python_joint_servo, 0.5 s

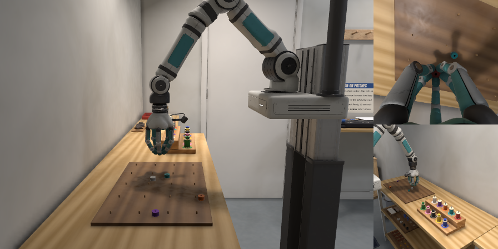R joints -13 39 109 1 32 -40, 548 116 99, 0 0 -100, 61 79 0, 16, tips 0 -15 146, 14 -5 147, 9 13 147, -10 13 147, -15 -5 146. Torso joints 808. Base. Camera 455 1190 396, -1 -98 -18, -100 1 1
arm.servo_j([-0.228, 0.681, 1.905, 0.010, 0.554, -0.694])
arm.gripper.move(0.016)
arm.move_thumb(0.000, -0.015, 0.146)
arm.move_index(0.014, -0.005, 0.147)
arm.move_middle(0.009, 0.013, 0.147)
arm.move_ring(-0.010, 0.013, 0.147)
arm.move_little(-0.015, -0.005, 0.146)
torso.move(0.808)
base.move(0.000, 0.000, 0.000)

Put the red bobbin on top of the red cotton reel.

arm.servo_j([0.021, 0.600, 1.975, -0.002, 0.567, -0.933])
arm.gripper.move(0.001)
arm.move_thumb(0.000, -0.008, 0.143)
arm.move_index(0.004, -0.001, 0.141)
arm.move_middle(0.004, 0.005, 0.142)
arm.move_ring(-0.003, 0.005, 0.141)
arm.move_little(-0.006, -0.003, 0.142)
